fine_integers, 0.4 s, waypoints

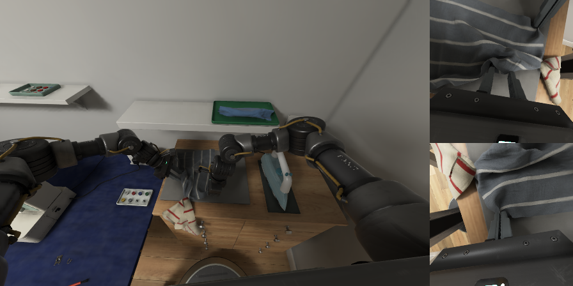R 445 -9 893, 3 27 -96, 99 -11 0, 2. L 531 138 908, -5 -53 -85, -100 10 0, 30. Base. Head -5 45. Camera 131 -7 1524, 70 -6 -71, -9 -100 0
44475,-931,89285,-21935,-19613,-3023,172,53095,13753,90841,18002,-19795,5154,2990,0,0,0,-874,7871

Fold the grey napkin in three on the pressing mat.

44488,-920,89288,-21939,-19612,-3026,281,52778,12344,89480,19353,-19195,5139,2990,6,0,-1,-869,7870
